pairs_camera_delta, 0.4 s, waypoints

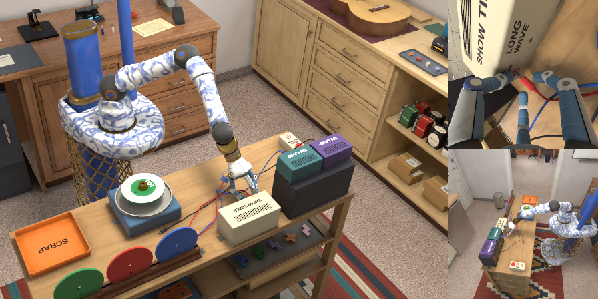R 97 164 1873, 41 88 24, -37 -8 93, 38, tips 0 -27 145, 23 14 147, -23 14 146. Base. Camera 1385, 5 -76 -64

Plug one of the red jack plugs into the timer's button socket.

position x=+0 y=+0 z=+0 rotation rx=-6.5 ry=+3.7 rz=-1.9 grip=+9 thumb thumb_x=+0 thumb_y=-13 thumb_z=+4 index index_x=+0 index_y=+0 index_z=+0 middle middle_x=-1 middle_y=+0 middle_z=+0 | base forward=+0 left=+0 turn_left=+0.0
